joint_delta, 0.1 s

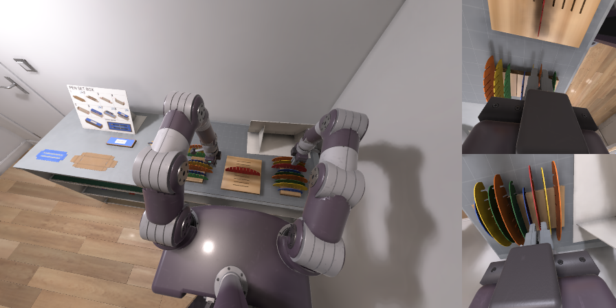R joints 12 56 8 88 0 28 -102, 501 -282 113, 0 0 -100, 100 0 0, 10. L joints -3 33 34 96 2 16 -89, 417 166 122, 0 -1 -100, -100 1 0, 8. Torso joints 890. Base. Camera 13 9 873, 54 8 -84, 15 -99 0

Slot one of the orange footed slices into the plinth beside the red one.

R500500500500499500501500 L587500504503482494431501 B500500500
